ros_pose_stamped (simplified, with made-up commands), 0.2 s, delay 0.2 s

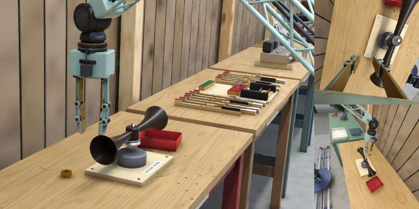R 917 -288 1019, -1 0 -100, -99 -15 1, 52. Camera 145 1085 1514, 36 -90 -26, -92 -39 5
pose: {position: {x: 0.9170, y: -0.2876, z: 1.0188}, orientation: {x: 0.759, y: -0.651, z: -0.004, w: 0.006}}
gripper: {position: 0.0524}

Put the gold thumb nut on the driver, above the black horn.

pose: {position: {x: 0.9619, y: -0.2372, z: 0.9538}, orientation: {x: 0.793, y: -0.610, z: 0.001, w: 0.001}}
